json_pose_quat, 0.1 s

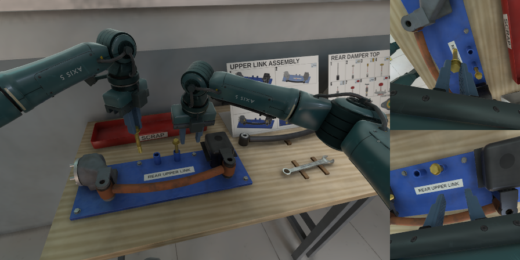R 541 -90 155, 18 7 -98, 5 -100 -6, 36. L 555 61 213, -1 2 -100, 83 -55 -2, 16. Base. Head -11 39. Camera 113 -17 538, 76 -15 -63, -20 -98 0
{"right": {"position": [0.541, -0.090, 0.155], "rotation": [0.032, -0.995, -0.020, -0.089], "gripper": 0.036}, "left": {"position": [0.555, 0.061, 0.213], "rotation": [0.011, -0.881, -0.473, 0.001], "gripper": 0.016}, "base": [0.000, 0.000, 0.000], "head": [-0.200, 0.679]}

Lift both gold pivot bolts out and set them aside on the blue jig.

{"right": {"position": [0.524, -0.101, 0.152], "rotation": [0.049, -0.985, 0.125, -0.109]}, "left": {"position": [0.577, 0.036, 0.189], "rotation": [0.008, -0.881, -0.473, -0.001], "gripper": 0.000}, "head": [-0.199, 0.680]}
